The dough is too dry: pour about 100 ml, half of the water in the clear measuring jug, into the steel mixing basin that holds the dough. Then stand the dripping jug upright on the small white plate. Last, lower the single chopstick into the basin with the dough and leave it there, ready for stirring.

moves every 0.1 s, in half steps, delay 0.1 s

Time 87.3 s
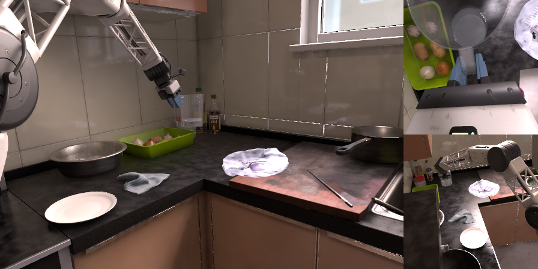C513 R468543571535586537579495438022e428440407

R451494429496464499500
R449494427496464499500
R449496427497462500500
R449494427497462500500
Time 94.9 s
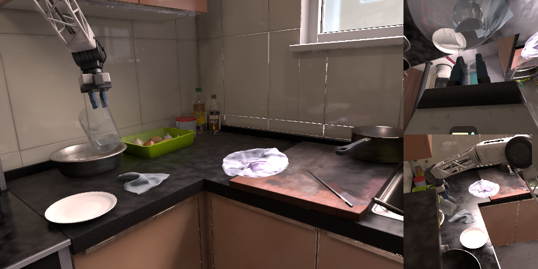C513 R410532508515597481580500560022e409419373

R514506438526500519500
R512512414526500519500
R510518400525500521500e511458384
R507518396525500521500
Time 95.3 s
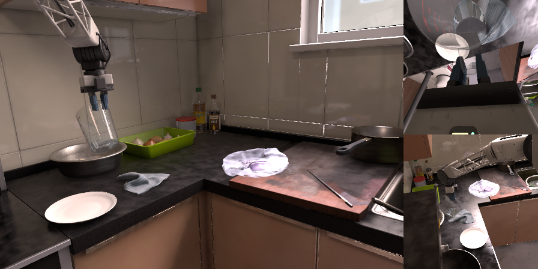C513 R412534493501600500580500560022e412412352

R507518396526500519500
R507518396527500520500
R510518396526500519500
R510518396526500519500
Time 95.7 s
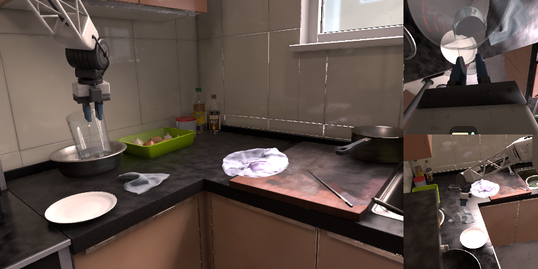C513 R414539472486597519580500560022e414407327

R509518397526500519500
R509522397525500521500
R509532404523500519500
R508546416521500515500
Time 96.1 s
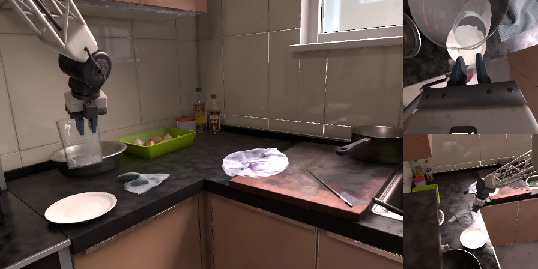C513 R416543450472589537580500560022e412407305

R506566435516500512500
R503580455511500508500
R502584477506500505500
R502576491e510514550
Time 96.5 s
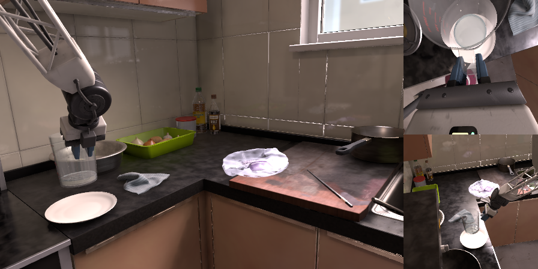C513 R417558438466582546580500560022e412411304

R500556497e509510544
R500536497
R500516500
hold
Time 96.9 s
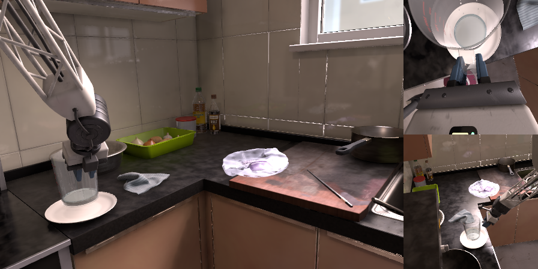C513 R417569437466582546580500560022e414412311

hold
hold
hold
R500498500503500502500
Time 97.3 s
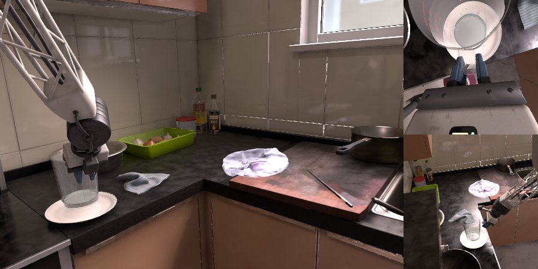C513 R417569438466582546580500560022e414412312

hold
hold
hold
hold
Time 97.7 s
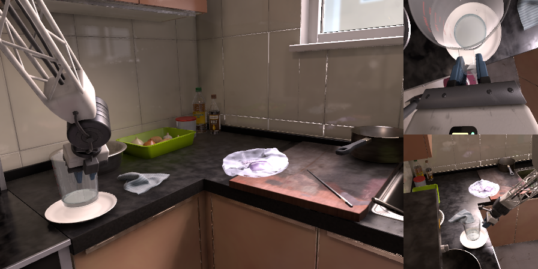C513 R417569438465581547580500560022e414413311

hold
hold
hold
hold
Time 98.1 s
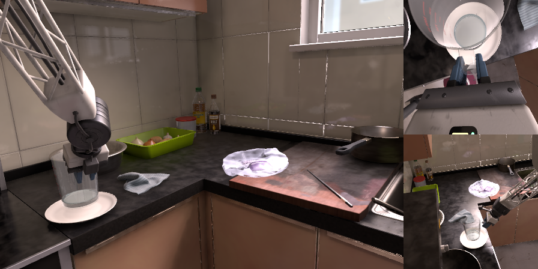C513 R417569438465581547580500560022e414413311

hold
hold
hold
hold
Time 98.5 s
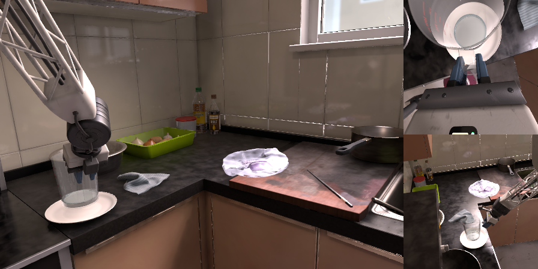C513 R417569438465581547580500560022e414413311

hold
hold
hold
hold
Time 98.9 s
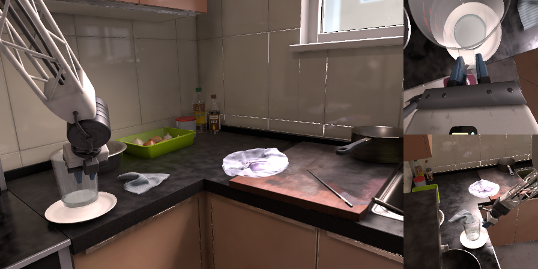C513 R417569438465581547580500560022e414413311

hold
hold
hold
hold
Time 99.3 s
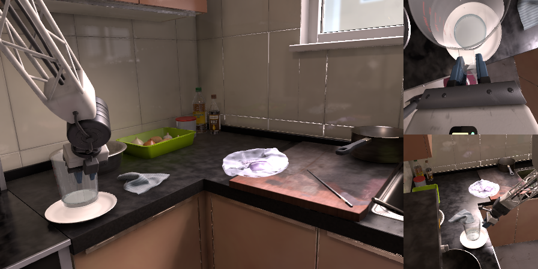C513 R417569438465581547580500560022e414413311

hold
hold
hold
hold
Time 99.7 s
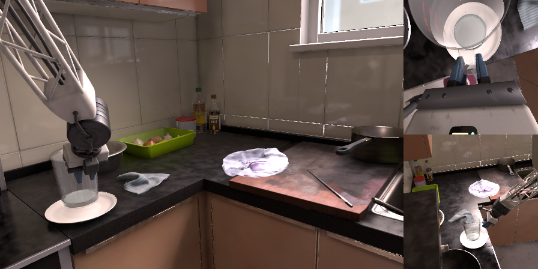C513 R417569438465581547580500560022e414413311

hold
hold
hold
hold
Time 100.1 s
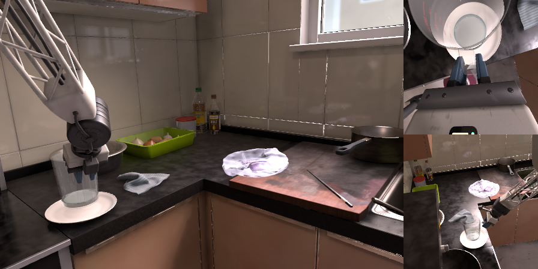C513 R417569438465581547580500560022e414413311

hold
hold
hold
hold
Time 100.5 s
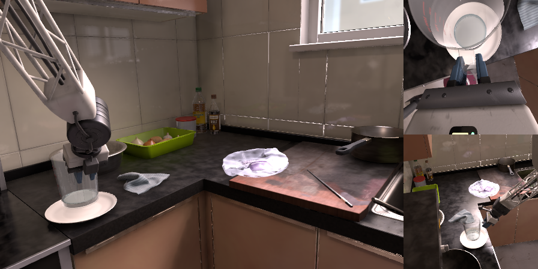C513 R417569438465581547580500560022e414413311

hold
hold
hold
hold
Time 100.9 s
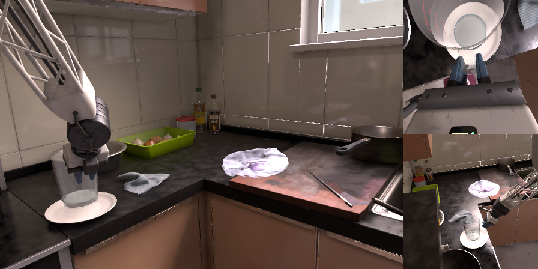C513 R417569438465581547580500560022e414413311

hold
hold
hold
hold
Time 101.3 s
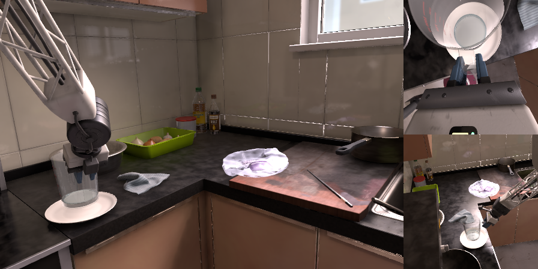C513 R417569438465581547580500560022e414413311

hold
hold
hold
hold
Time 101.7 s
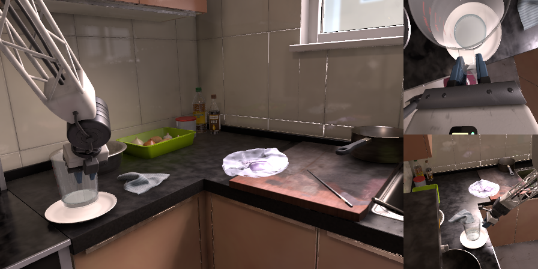C513 R417569438465581547580500560022e414413311

hold
hold
hold
hold
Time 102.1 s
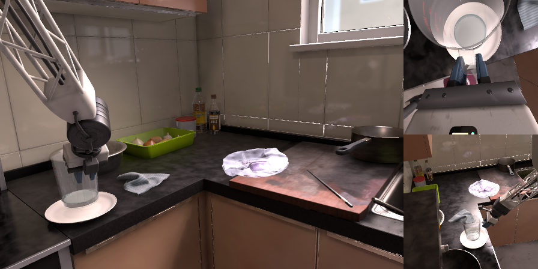C513 R417569438465581547580500560022e414413311

hold
hold
hold
hold
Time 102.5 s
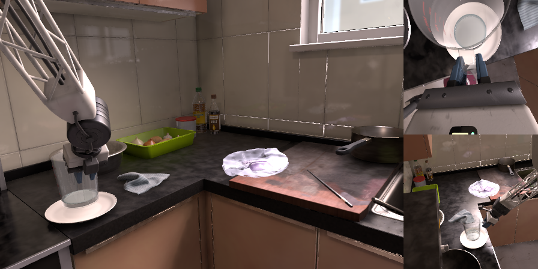C513 R417569438465581547580500560022e414413311

hold
hold
hold
hold
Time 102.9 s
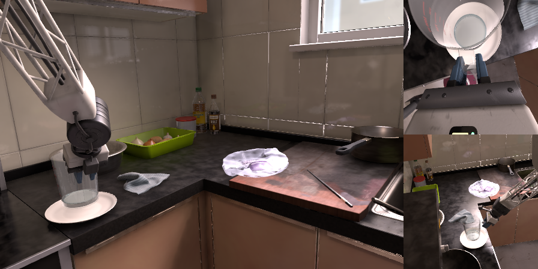C513 R417569438465581547580500560022e414413311

hold
hold
hold
hold
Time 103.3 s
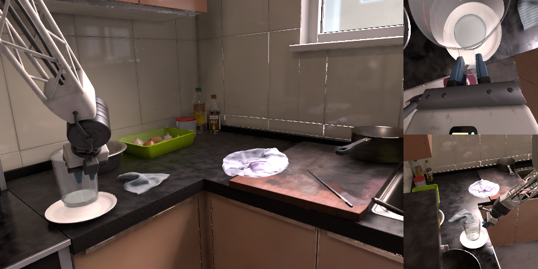C513 R417569438465581547580500560022e414413311

hold
hold
hold
hold
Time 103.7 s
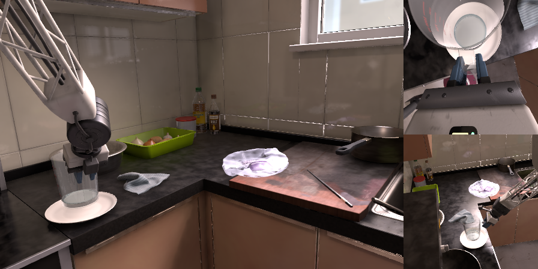C513 R417569438465581547580500560022e414413311

hold
hold
hold
hold
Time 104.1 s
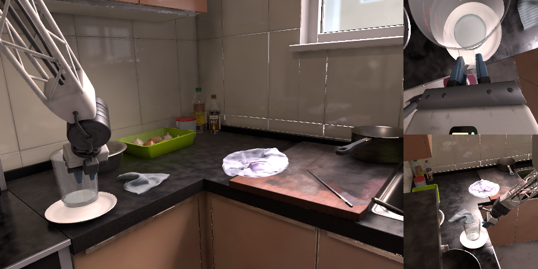C513 R417569438465581547580500560022e414413311

hold
hold
hold
R501504498
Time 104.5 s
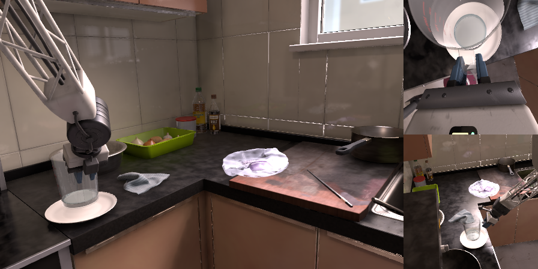C513 R417569438465581547580500560022e414413311

R503510500
R502514501
R502516501
R503518500
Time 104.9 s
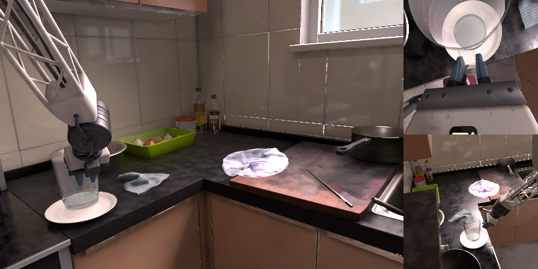C513 R417572438465581547580500560022e414414313

R503520500503500502500
R502516501
R500510500
R500504500
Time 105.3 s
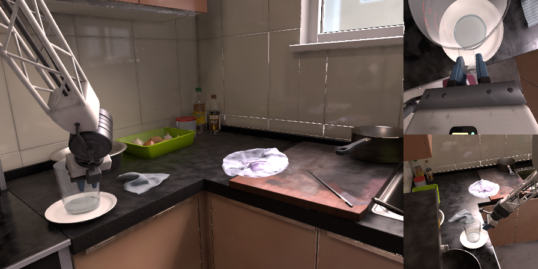C513 R417576438465581547580500560022e415416316

hold
hold
hold
hold
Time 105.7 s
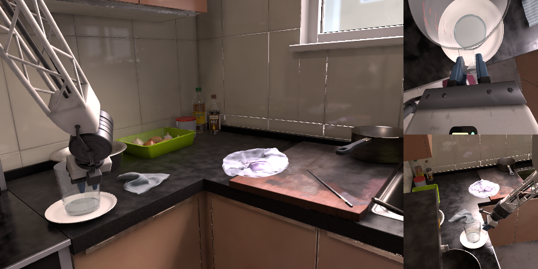C513 R417576438465581547580500560022e415416316

hold
hold
hold
hold
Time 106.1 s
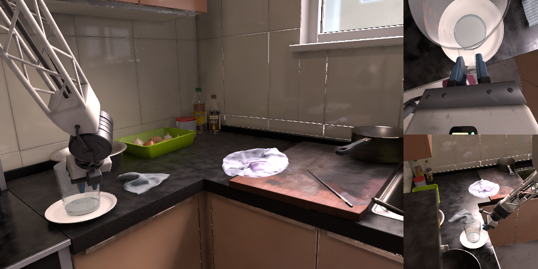C513 R417576438465581547580500560022e415416316

hold
hold
hold
R500500500500500500526
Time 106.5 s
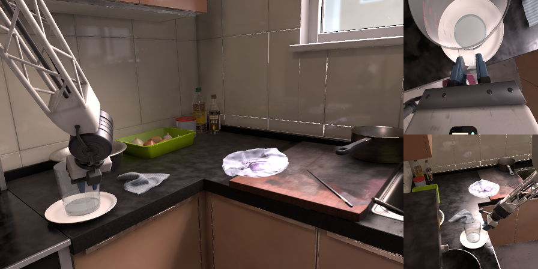C513 R417576438465581547580500560022e415416316

hold
hold
hold
hold
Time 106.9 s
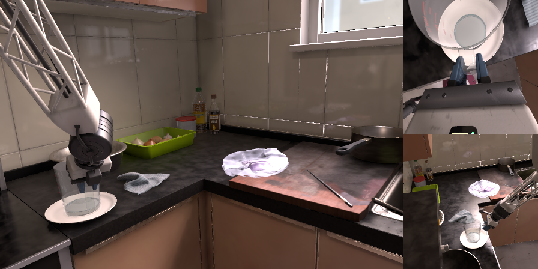C513 R417576438465581547580500560032e415416316

hold
hold
hold
hold
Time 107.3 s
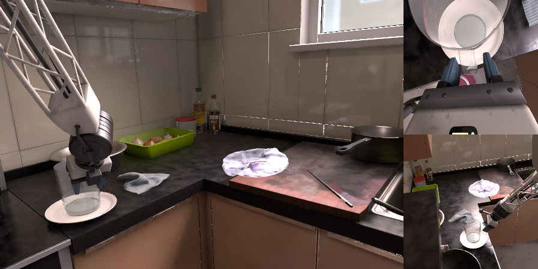C513 R417576438465581547580500560048e415416316

hold
hold
hold
hold
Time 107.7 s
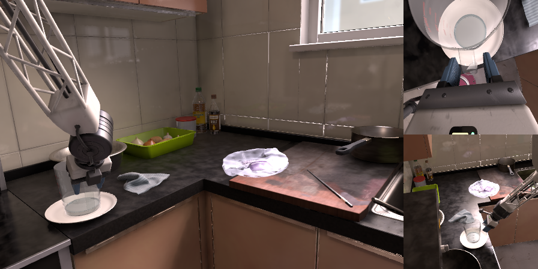C513 R417576438465581547580500560048e415416316

hold
hold
R505490494
R511476486
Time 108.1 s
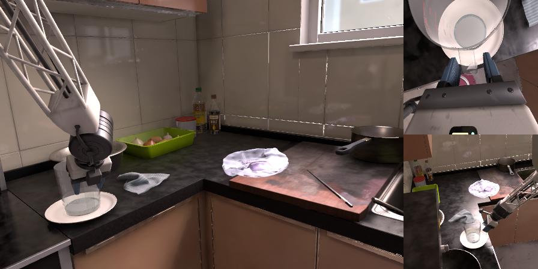C513 R418576438465581547580500560048e415415315

R520454473
R529438464
R546428462498500499500
R562428466496502499500
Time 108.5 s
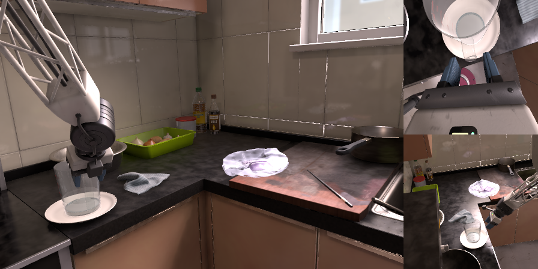C513 R422566431465581547580500560048e411412301

R584446480492506497500
R601468498491508496500
R611488515488510496500
R612500523488512496500
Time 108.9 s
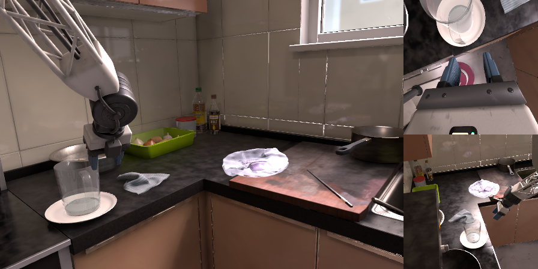C513 R441556428468584545583501556048e411410301

R613506526488512496500
R613506526488512496500
R614508527488510493500e546496572
R614508527488510493500
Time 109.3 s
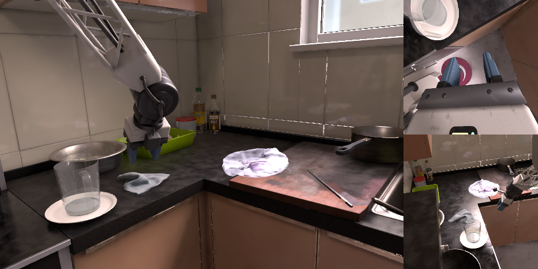C513 R464556433474588540587504549048e418409314

R614506527486512495500
R613506526488512496500
R613508526489512494500
R613508526489512494500
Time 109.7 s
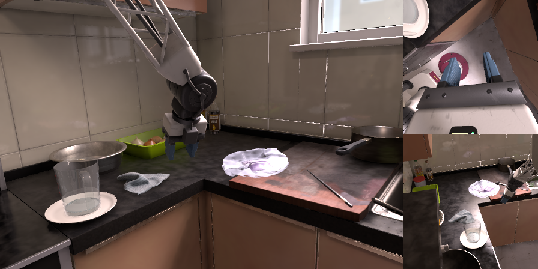C513 R487557439479592534591505542048e429410327

R613506526488512493500
R613506526486512495500
R614506527488512496500
R614506527489510494500
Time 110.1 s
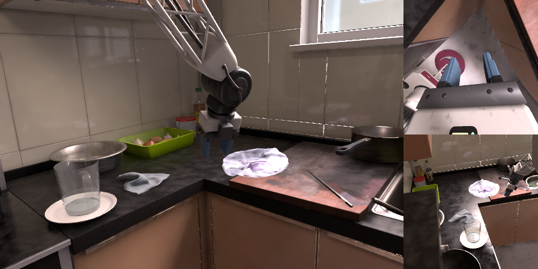C513 R511558444485595527594505534048e441413339

R613506526489510494500
R613506526489512494500
R613506526489512494500
R613506526488510493500
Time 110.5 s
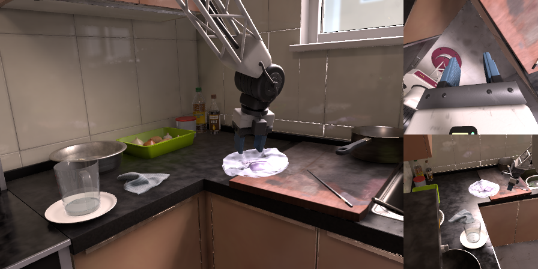C513 R534559449490597520596505526048e454418349

R613506526486510495500
R613506526488512496500
R611506525489512494500
R611506525489512494500
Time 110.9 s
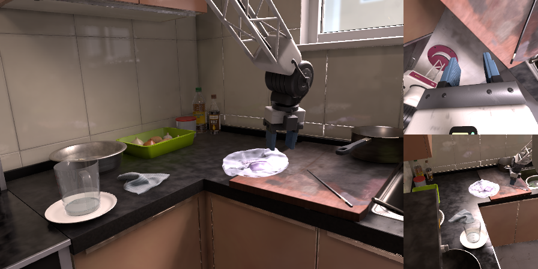C513 R557560454494599512598504518048e468425358

R610506527489512494500
R611508525489510494500
R605524523489510494500
R592544521491510496500
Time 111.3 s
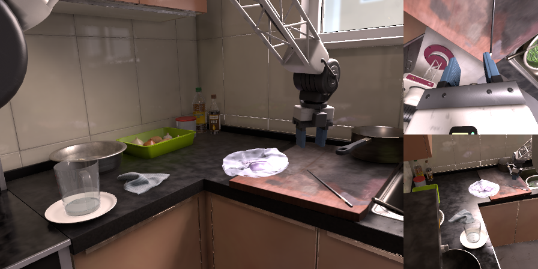C513 R580561459498600504599501510048e483435368

R559568514492506497500
R530576507
R510566503
R503542502
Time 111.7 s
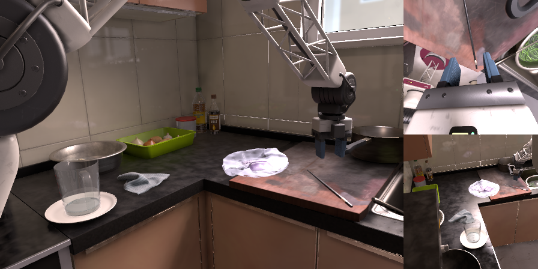C513 R591575462500600500600500507048e492444374

R500522500
hold
hold
hold
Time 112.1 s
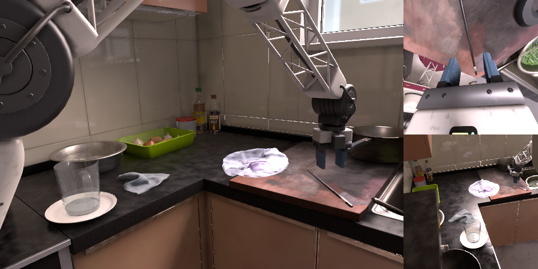C513 R592579462500600500600500507048e493445375

hold
hold
hold
hold
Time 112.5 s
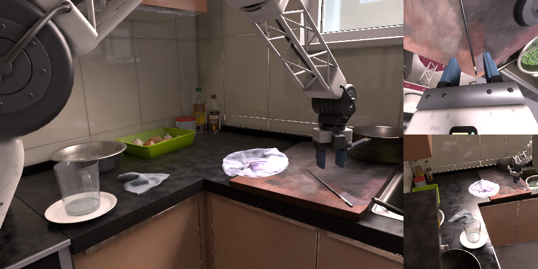C513 R592579462500600500600500507048e493445375

hold
hold
hold
hold
